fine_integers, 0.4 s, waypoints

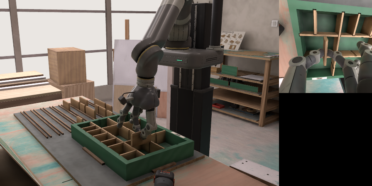R 629 262 116, -2 -11 -99, -20 -97 11, 2, tips 0 -14 175, 30 95 176, 0 11 177, -30 102 174. Base. Camera 1335 906 502, -71 -66 -25, -68 73 0
62916,26234,11644,30155,-3029,-90,189,0,-1423,17471,3034,9535,17629,0,1096,17724,-3034,10181,17407,0,0,0

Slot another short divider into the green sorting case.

62936,26266,10906,30065,-2851,-86,0,0,1064,16156,3034,9527,17635,0,-2734,15289,-3034,10936,16884,-2,0,-12
